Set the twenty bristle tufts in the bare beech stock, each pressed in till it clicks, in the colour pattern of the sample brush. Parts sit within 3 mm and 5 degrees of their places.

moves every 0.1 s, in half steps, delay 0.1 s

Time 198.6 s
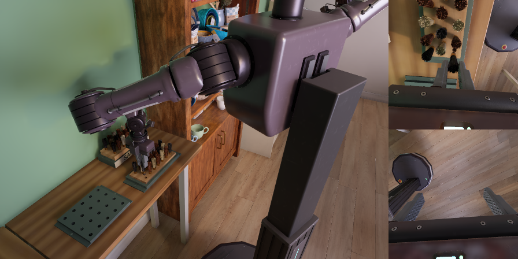C534 R652587541500600500579500561110e658507466 L449683455500600500587500451018e440580389

L499504498
hold
hold
L499504496
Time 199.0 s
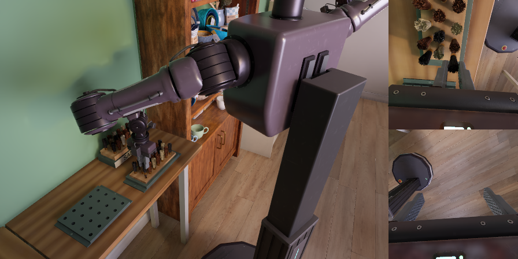C534 R652587540500600500579500561110e658507466 L449684455500600500587500451018e440581389

L499510496
L499514496
L499514498
L499516498
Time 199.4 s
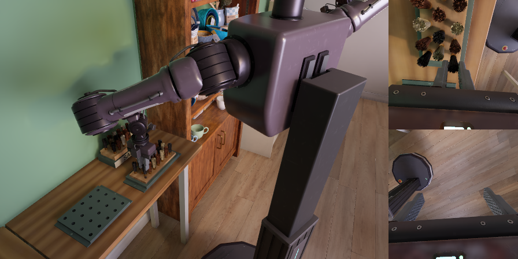C534 R652587540500600500579500561110e658507466 L449686455500600500587500451018e440582389

L499518498
L501522498
L501522496e501504512
L500524494
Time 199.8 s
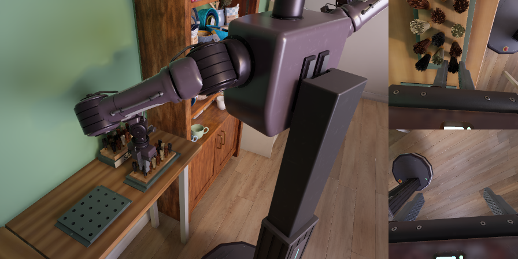C534 R652587540500600500579500561110e658507466 L449689455500600500587501451018e441583391

hold
hold
hold
L498508494
